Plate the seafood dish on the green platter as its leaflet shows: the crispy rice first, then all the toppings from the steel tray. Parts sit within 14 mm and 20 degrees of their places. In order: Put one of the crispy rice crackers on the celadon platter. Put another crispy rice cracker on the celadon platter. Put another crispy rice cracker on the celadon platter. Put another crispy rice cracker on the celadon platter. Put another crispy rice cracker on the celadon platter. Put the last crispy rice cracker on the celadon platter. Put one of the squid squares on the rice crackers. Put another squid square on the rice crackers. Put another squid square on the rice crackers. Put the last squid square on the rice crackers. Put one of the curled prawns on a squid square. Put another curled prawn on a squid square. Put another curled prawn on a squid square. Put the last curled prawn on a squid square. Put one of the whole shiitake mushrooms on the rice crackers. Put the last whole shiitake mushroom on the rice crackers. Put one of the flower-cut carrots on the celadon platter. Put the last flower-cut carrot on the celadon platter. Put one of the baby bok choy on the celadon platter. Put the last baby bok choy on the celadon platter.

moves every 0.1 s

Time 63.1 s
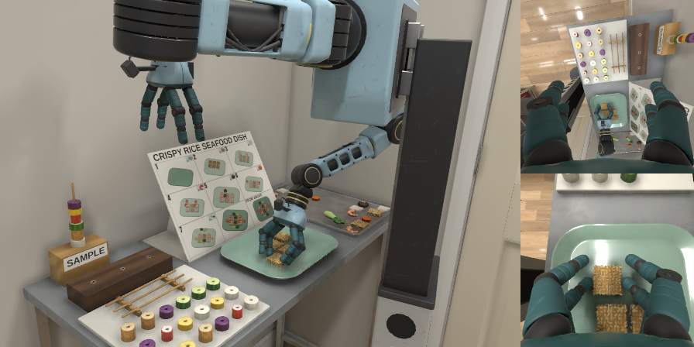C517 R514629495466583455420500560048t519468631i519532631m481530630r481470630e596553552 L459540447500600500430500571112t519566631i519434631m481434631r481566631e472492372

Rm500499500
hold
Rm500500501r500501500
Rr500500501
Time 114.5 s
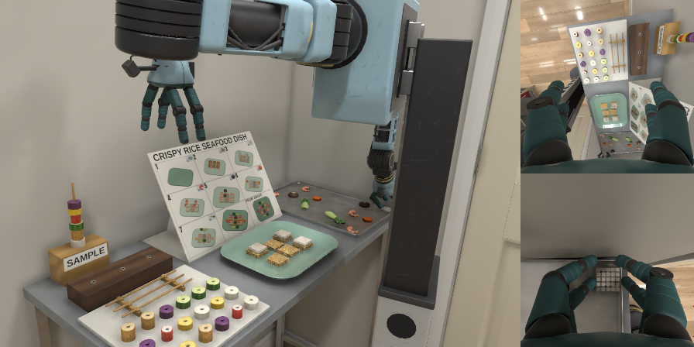C517 R616630596535583544578500438024t519479630i519519629m481529631r481476631e601509587 L459540447500600500430500571112t519566631i519434631m481434631r481566631e472492372

R500482499m500494499
R501486499
Rt500499500i500501500m500500499
Rm500501500
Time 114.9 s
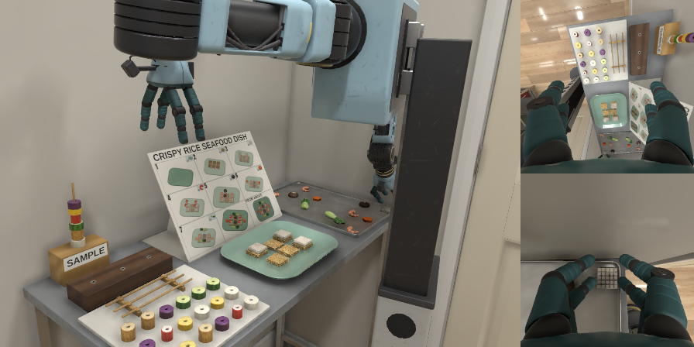C517 R616624596535583544578500438032t519476631i519524631m481523631r481476632e599505589 L459540447500600500430500571112t519566631i519434631m481434631r481566631e472492372

hold
hold
R500502500500501500500t500493500i500507500m500507501r500493500
R500503499m500507500
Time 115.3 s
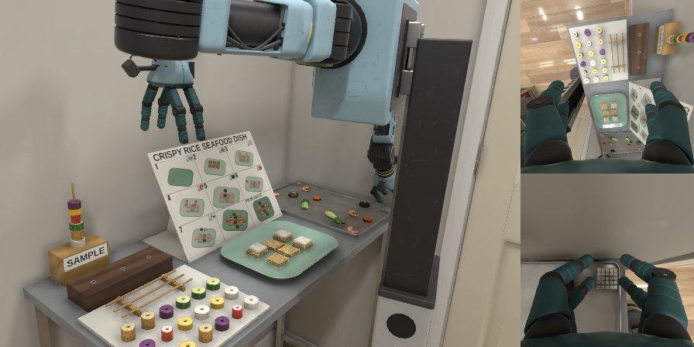C517 R616625596535583544578500438039t519472631i519527631m481527631r481473632e600505589 L459540447500600500430500571112t519566631i519434631m481434631r481566631e472492372

R500503499501501500500t500495500m500506500
hold
hold
hold
R500505500500501500500
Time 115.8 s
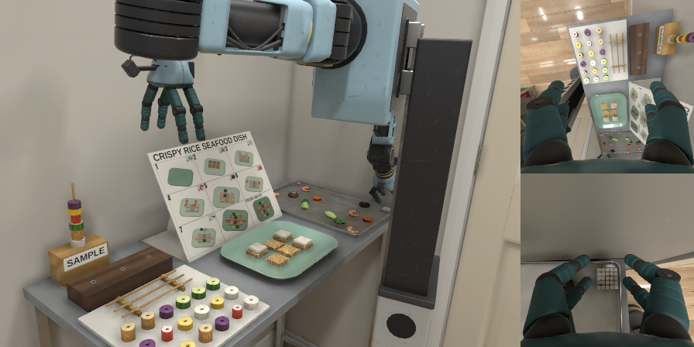C517 R616625596535582544578500437046t519469631i519531631m481531631r481469631e600506588 L459540447500600500430500571112t519566631i519434631m481434631r481566631e472492372

R500509500499501500500
R500513500
R500512499t500505500i500495500m500495500r500506500
R500510499
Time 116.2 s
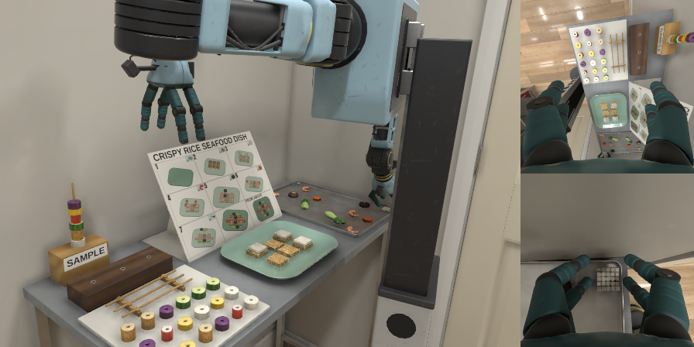C517 R616629596536583543577500436044t519470631i519530631m481530631r481470632e601509587 L459540447500600500430500571112t519566631i519434631m481434631r481566631e472492372

R500507498t500505500i500495500m500499500
Rt500501499i500497499m500496499r500503499
Rt500503499i500494498m500490498r500507498
Ri500494498
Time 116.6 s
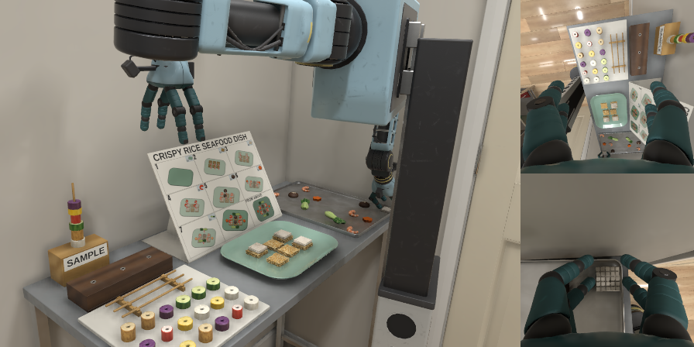C517 R616630596536583543577500436034t519475630i519525630m481530631r481474631e601510586 L459540447500600500430500571112t519566631i519434631m481434631r481566631e472492372

R500500500t500504499i500493498m500488498r500508498
R500495500i500496499m500489498
R500490500
R500484500t500501500
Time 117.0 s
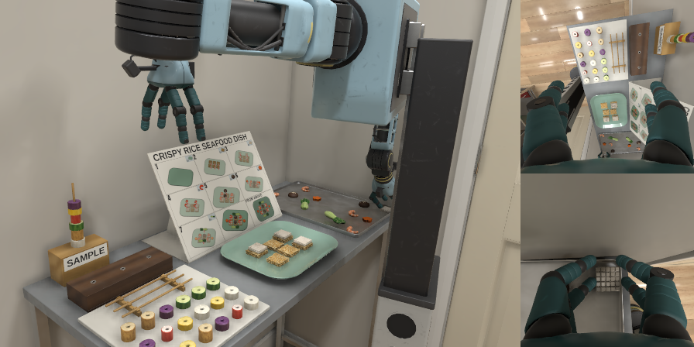C517 R616630596536583543577500437025t519478630i519519629m481529631r481476630e601509587 L459540447500600500430500571112t519566631i519434631m481434631r481566631e472492372

R500482499
R501486499t500497501i500506502m500502501r500497501
Rr500495502
hold
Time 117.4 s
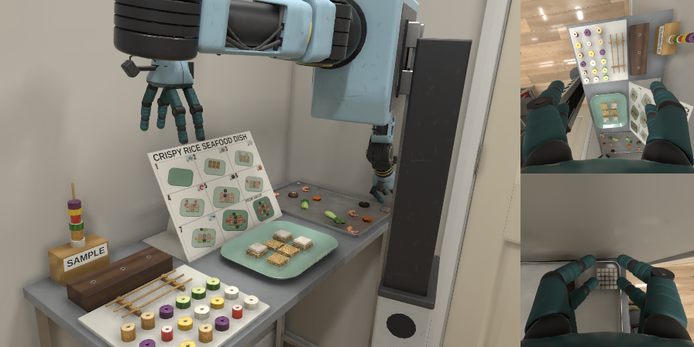C517 R615624596536583543577500436030t519477630i519522630m481523630r481478630e599504589 L459540447500600500430500571112t519566631i519434631m481434631r481566631e472492372

Rt500499501
hold
R499500500501498500500t500493500i500507500m500507500r500493500
R491500502502486499500
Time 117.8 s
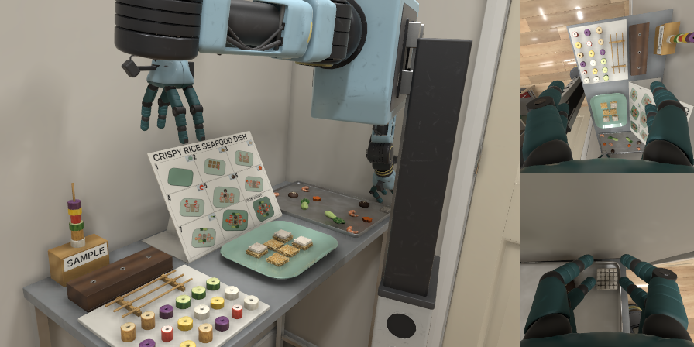C517 R615624596536583543577500437036t519474631i519526631m481525631r481474631e599504589 L459540447500600500430500571112t519566631i519434631m481434631r481566631e472492372

R483499505504471498500t500495500
R475500506507455497500
R472500507509446498500
R473502506509445499500
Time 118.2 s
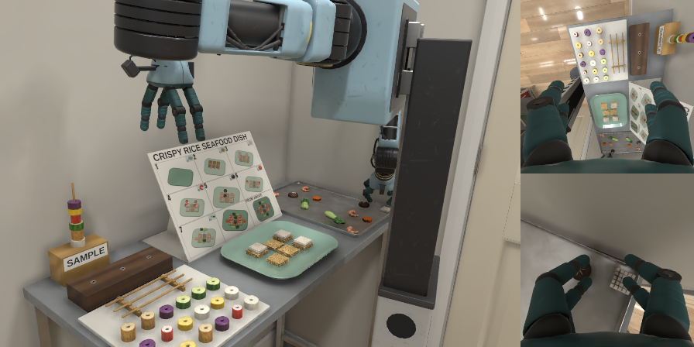C517 R608624598516579559597500475046t519469631i519531631m481531631r481469631e601508587 L459540447500600500430500571112t519566631i519434631m481434631r481566631e472492372

R476503505508452500500
R484503502506468500500
R492501501503483501500
hold
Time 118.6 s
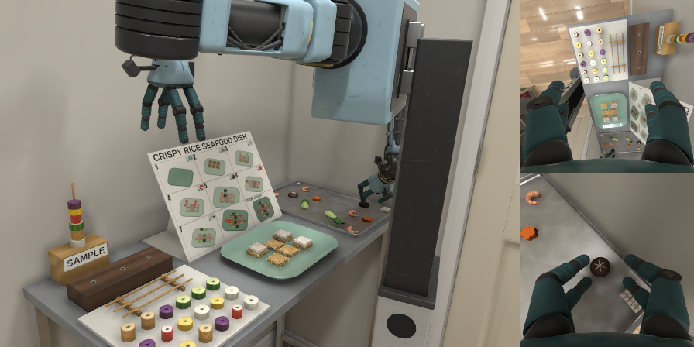C517 R600625600487574566598500519046t519469631i519531631m481531631r481469631e604511585 L459540447500600500430500571112t519566631i519434631m481434631r481566631e472492372

hold
hold
R500506499
R500512499501500500500
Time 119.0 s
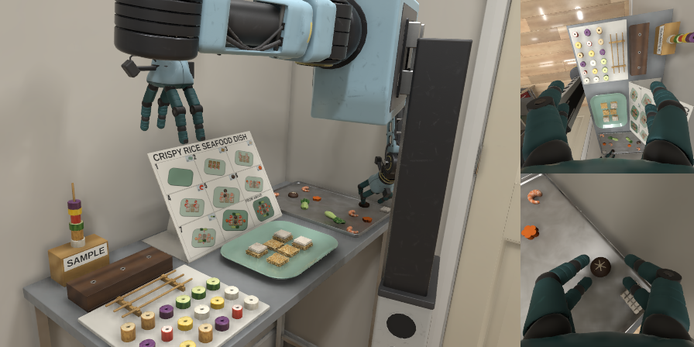C517 R600626600486574566598500520046t519469631i519531631m481531631r481469631e604511585 L459540447500600500430500571112t519566631i519434631m481434631r481566631e472492372

R500514499
R501510499
R502506498
R503502497
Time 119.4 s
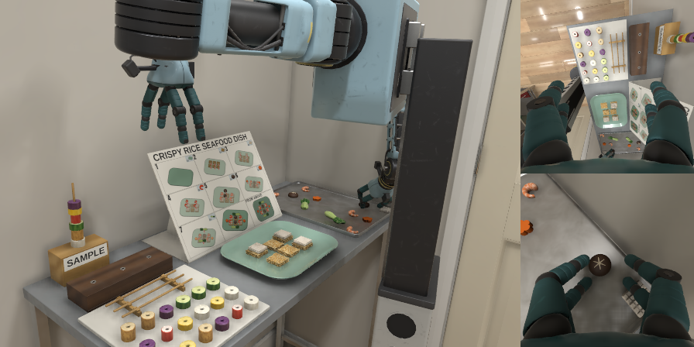C517 R600629600486574566598500520046t519469631i519531631m481531631r481469631e605515583 L459540447500600500430500571112t519566631i519434631m481434631r481566631e472492372

R505501495
R507500494
hold
R503500497
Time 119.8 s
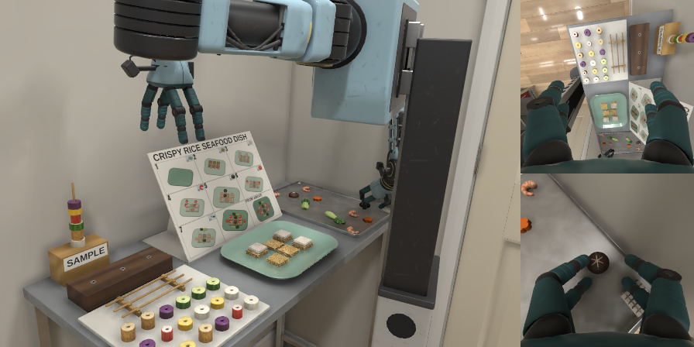C517 R602630599486574566598500520046t519469631i519531631m481529631r481469631e605516582 L459540447500600500430500571112t519566631i519434631m481434631r481566631e472492372

hold
Rm500503501
hold
Rm500504501
hold
R501499499m500504501
R501495499
R500489498m500504500
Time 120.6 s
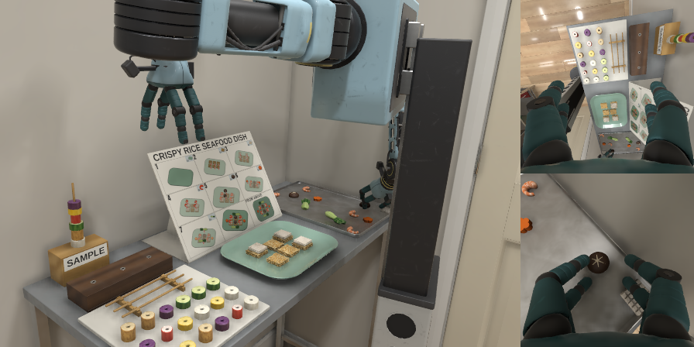C517 R602629598487574566598500520046t519469631i519531631m481531632r481469631e605515582 L459540447500600500430500571112t519566631i519434631m481434631r481566631e472492372

R497485490500501500500m500504500
R495484482500505500500m500500499
R502488477498519500500m500498500
R513494480495534500500
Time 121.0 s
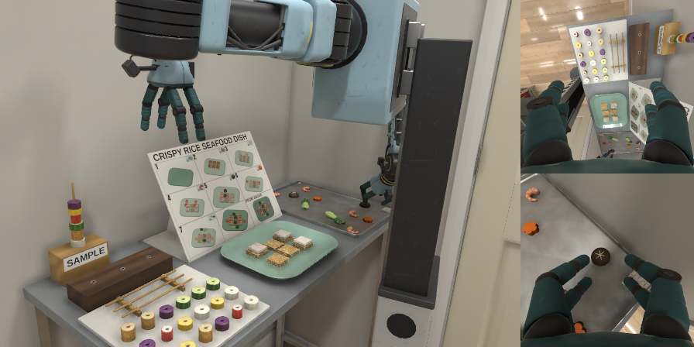C517 R602624593495575566600500508046t519469631i519531631m481532631r481469631e604512584 L459540447500600500430500571112t519566631i519434631m481434631r481566631e472492372

R527498491492547501500
R535501502491552502500m500499500
R534503508492550503500
R528504509494543503500
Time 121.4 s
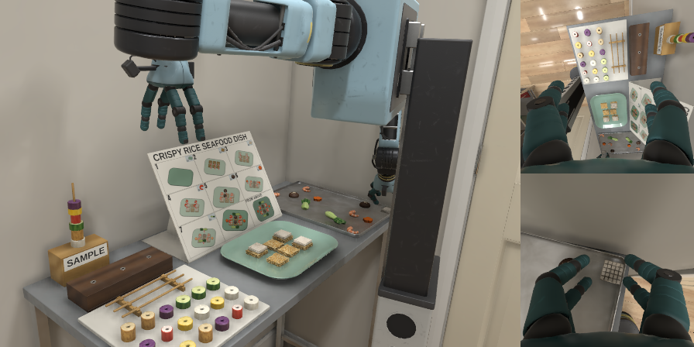C517 R614625593527581552588500453046t519469631i519531631m481531631r481469631e602508587 L459540447500600500430500571112t519566631i519434631m481434631r481566631e472492372

R517503506496529503500
R509501503
hold
R501499499
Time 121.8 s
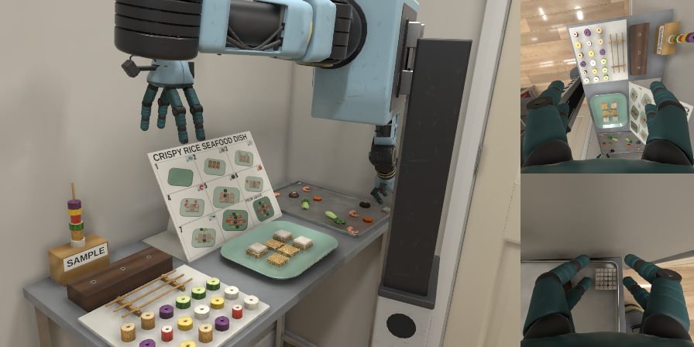C517 R617625594535583544578501437046t519469631i519531631m481531631r481469631e600506588 L459540447500600500430500571112t519566631i519434631m481434631r481566631e472492372

hold
hold
R499500500500501499500
R498501500500502499500
R498504500
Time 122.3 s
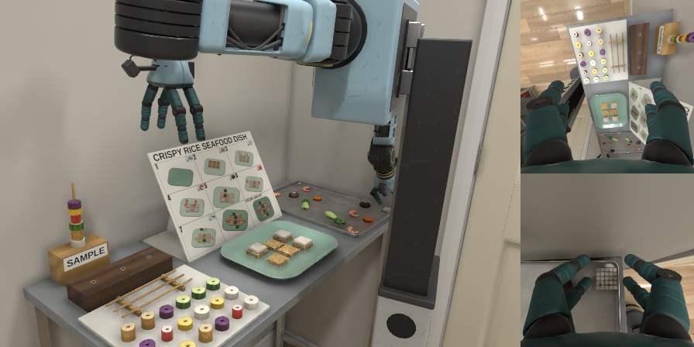C517 R616625594536583544577500437046t519469631i519531631m481531631r481469631e600506588 L459540447500600500430500571112t519566631i519434631m481434631r481566631e472492372

R500508500
R501512499
R501513499t500505500i500495500m500495500r500505500
R500510499
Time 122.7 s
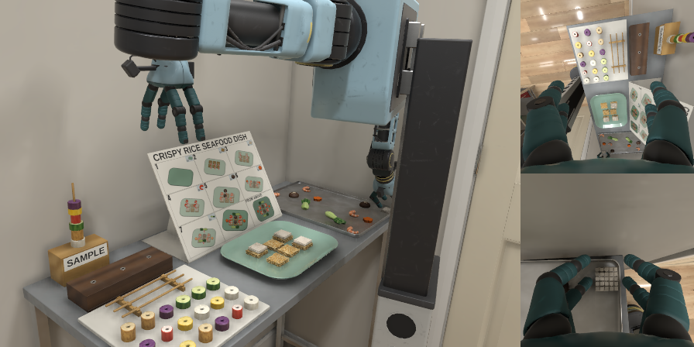C517 R616629594537582543577500436044t519470631i519530631m481530631r481470631e601509587 L459540447500600500430500571112t519566631i519434631m481434631r481566631e472492372

R500507500500500500500t500505500m500494500r500505500
Rt500501500i500499500m500498500r500502500
Rt500503499i500495499m500492498r500506499
R500501499t500504499i500493499m500491498r500508499
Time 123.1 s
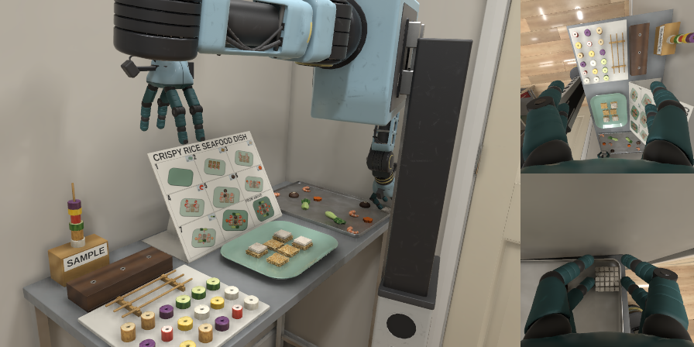C517 R616630594536582544577500436034t519475631i519525630m481528631r481473631e602511586 L459540447500600500430500571112t519566631i519434631m481434631r481566631e472492372

R500499499t500505499i500492499m500489498r500510498
R500495500
R501490500t500498501i500503501m500497500r500501500
R500484499m500496499r500501500
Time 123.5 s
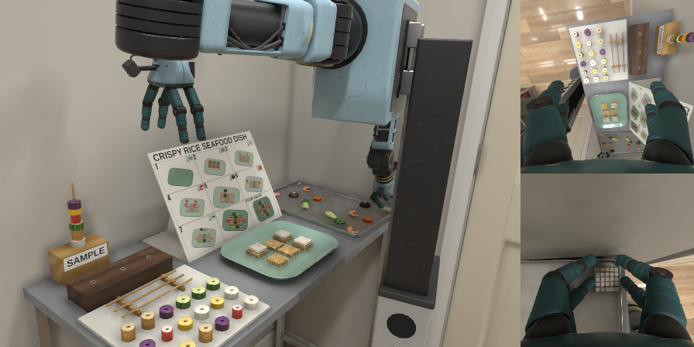C517 R616629594536583543577500436025t519478630i519520630m481527632r481475631e601509587 L459540447500600500430500571112t519566631i519434631m481434631r481566631e472492372

R500482499
R500486499
Rm500500501
Rm500501500
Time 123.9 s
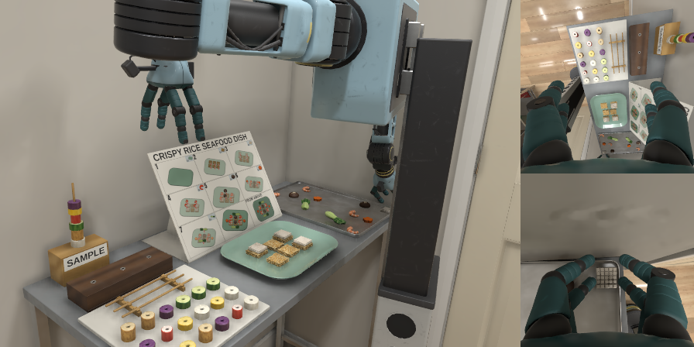C517 R616624594536582543577500436032t519476631i519524631m481524631r481475631e600505589 L459540447500600500430500571112t519566631i519434631m481434631r481566631e472492372

hold
R501500499
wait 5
R500502499t500493500i500507500m500506500r500494500
R499504500500499501500
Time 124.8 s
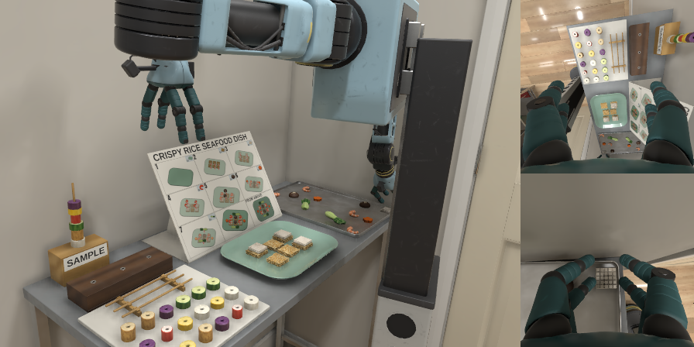C517 R616624594537582543577500436032t519476631i519524631m481525631r481475631e600505588 L459540447500600500430500571112t519566631i519434631m481434631r481566631e472492372

hold
Rr500497500
hold
hold
R500504500
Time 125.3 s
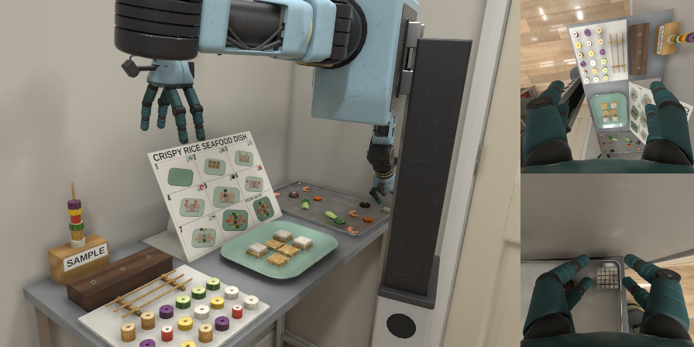C517 R616625595536583543577500436045t519469631i519531631m481530631r481469631e600506588 L459540447500600500430500571112t519566631i519434631m481434631r481566631e472492372

R500509500
R500513500
R500513499t500505500i500495500m500496500r500505500
R500510499
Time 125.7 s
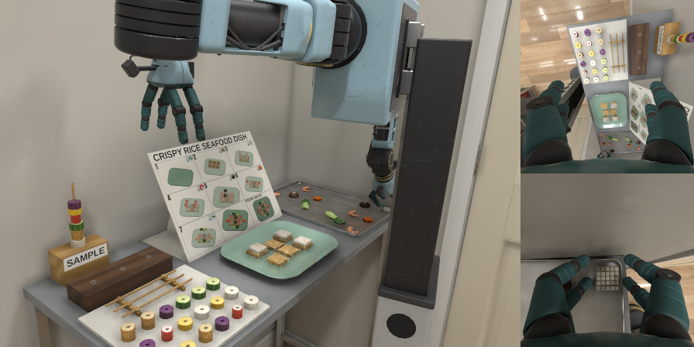C517 R616629595536583543577500436044t519470631i519530631m481530631r481470631e601509587 L459540447500600500430500571112t519566631i519434631m481434631r481566631e472492372

R500507499t500505500i500495500m500499500
R500504500500500500500t500501500i500498500m500497500
R500502500t500503499i500494499m500492499r500506499
R500501500t500504499i500494499m500490499r500507499
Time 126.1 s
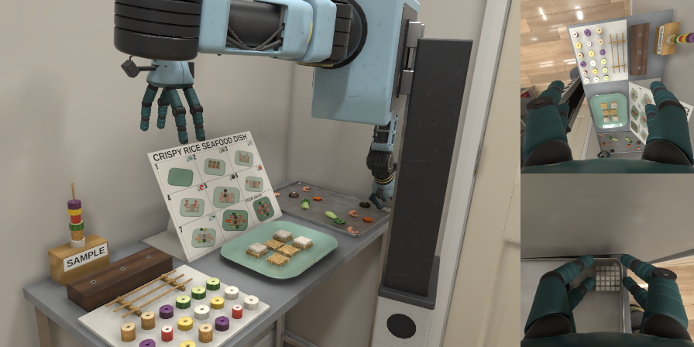C517 R616630595536583544577500436034t519475631i519525631m481530631r481474631e602510586 L459540447500600500430500571112t519566631i519434631m481434631r481566631e472492372

R500499500t500505498i500493498m500488498r500509498
R500495500t500504499r500507499
R500490500t500498501i500504501m500495500r500499501
R500484500m500494500
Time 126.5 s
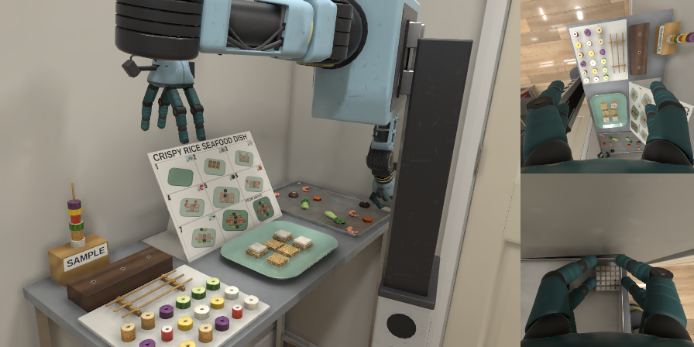C517 R615629595536583543577500436025t519479630i519520630m481528631r481476631e601509587 L459540447500600500430500571112t519566631i519434631m481434631r481566631e472492372

R500482499m500494500
R501486499m500497500
Rt500499500m500501500
Rm500501500
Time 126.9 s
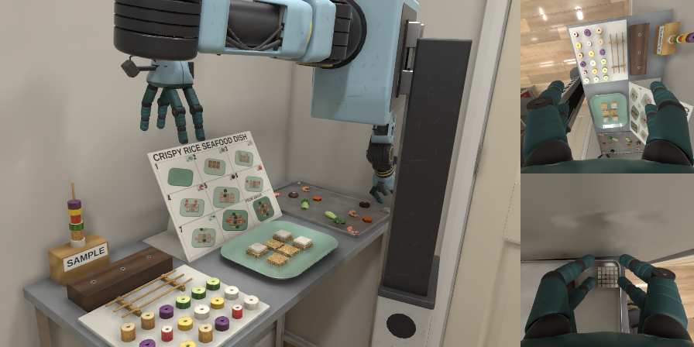C517 R615624595536583543577500436032t519476631i519524631m481523631r481475631e600505589 L459540447500600500430500571112t519566631i519434631m481434631r481566631e472492372

hold
hold
R500498499500496500500t500494500i500506500m500507500r500494500
R499495498499491501500t500482500i500518500m500518500r500482500
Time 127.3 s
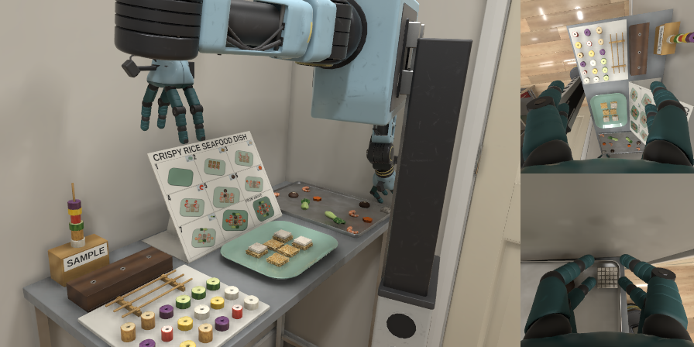C517 R615624595535583543578500437035t519474631i519525631m481525631r481474631e600505589 L459540447500600500430500571112t519566631i519434631m481434631r481566631e472492372

R499494498498481501500t500475500i500526500m500526500r500475500
R498495497498472502500i500521500
R498496496497464502500
R497497495497460502500
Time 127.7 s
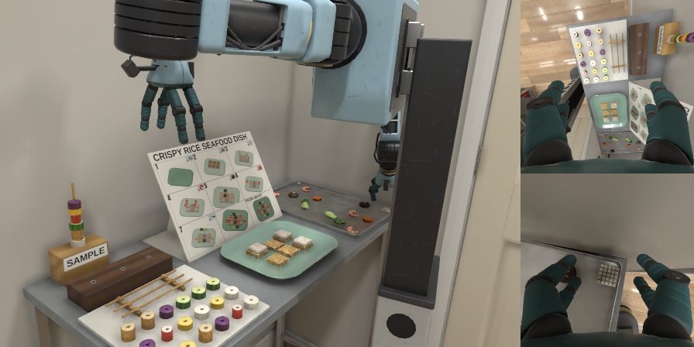C517 R614623594521584549592500461083t519450631i519549631m481549631r481451631e600503589 L459540447500600500430500571112t519566631i519434631m481434631r481566631e472492372

R496498494496459501500
R496500494496458501500
R496501493496458500500
R496502493496458500500
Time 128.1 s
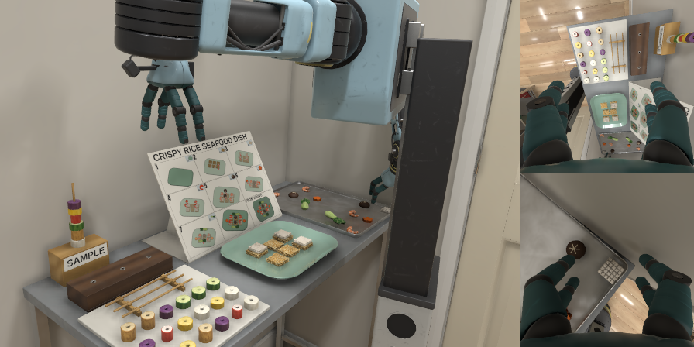C517 R612622593499587550600499503086t519449631i519551631m481551631r481449631e601503588 L459540447500600500430500571112t519566631i519434631m481434631r481566631e472492372

R496503493496459499500
R496504494496459499500
R497505495496460499500
R497505495496463498500
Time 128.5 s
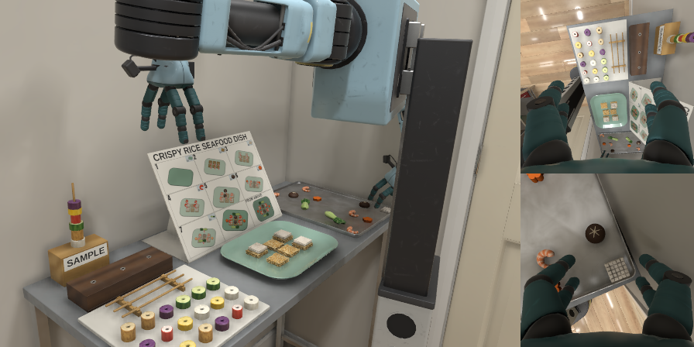C517 R610624590476589538584499555086t519449631i519551631m481551631r481449631e602504587 L459540447500600500430500571112t519566631i519434631m481434631r481566631e472492372

R498506496497471498500
R498506497498480499500
R499504499499489500500
R500502499500495500500
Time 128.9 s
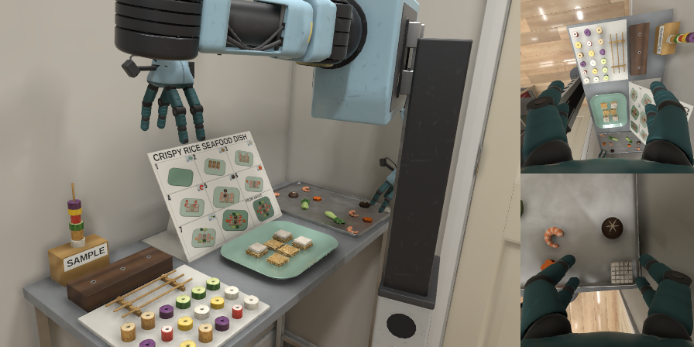C517 R609626589468591527565500576086t519449631i519551631m481551631r481449631e603505587 L459540447500600500430500571112t519566631i519434631m481434631r481566631e472492372

hold
hold
hold
R499503499
R498506499
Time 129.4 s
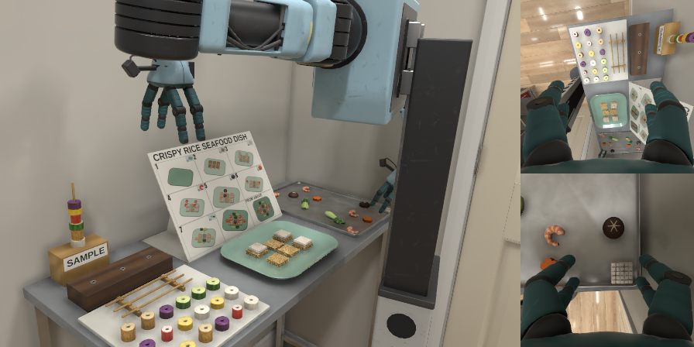C517 R609626589468591527564500577086t519449631i519551631m481551631r481449631e603505587 L459540447500600500430500571112t519566631i519434631m481434631r481566631e472492372

R498508500
R499507500
R499504499
R498502498
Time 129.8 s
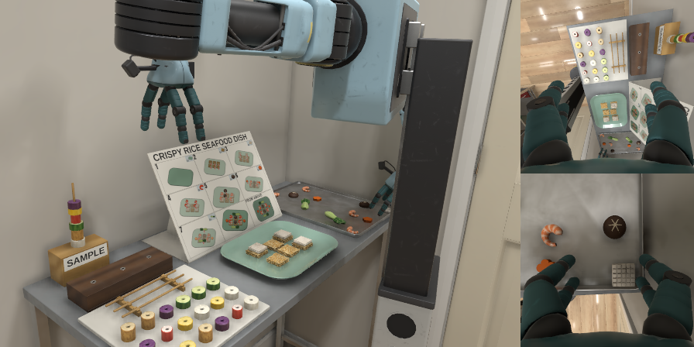C517 R609629589468591527564500577086t519449631i519551631m481551631r481449631e604507586 L459540447500600500430500571112t519566631i519434631m481434631r481566631e472492372

R495502496
R491503495
R487503493m500497500
R486501492m500498500
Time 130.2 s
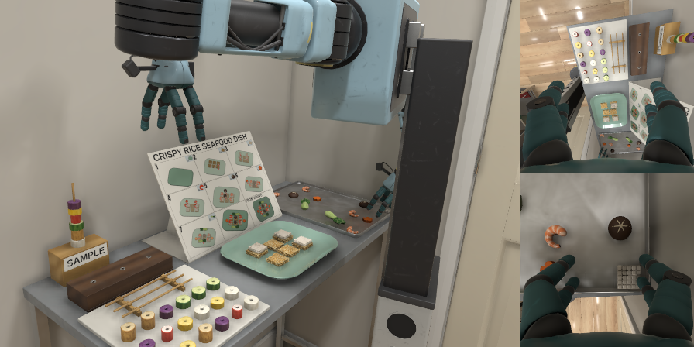C517 R606630588468591527564499577086t519449631i519551631m481552631r481449631e604507586 L459540447500600500430500571112t519566631i519434631m481434631r481566631e472492372

R486500492
R488500493
Rm500498501
hold
